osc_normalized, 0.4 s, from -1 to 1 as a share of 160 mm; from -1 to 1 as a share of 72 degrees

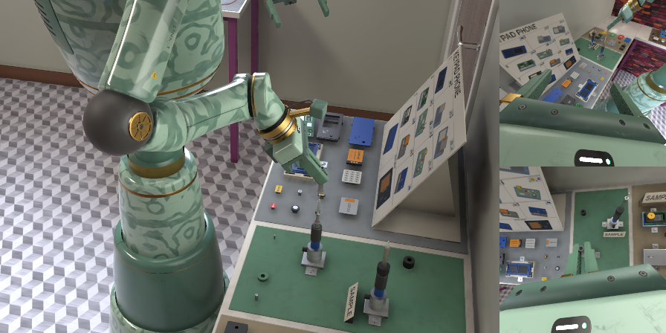R 207 -336 223, 53 -28 -80, -47 -89 0, 8. L 428 120 306, -14 -90 -41, -97 21 -13, 110. Base. Camera -324 -1104 952, 36 71 -61, 89 -45 0

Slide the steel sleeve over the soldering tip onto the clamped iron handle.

[-0.001, 0.000, -0.121, 0.000, 0.000, 0.000, 1.00, 0.000, 0.000, 0.000, 0.000, 0.000, 0.000, -1.00, 0.000, 0.000, 0.000]
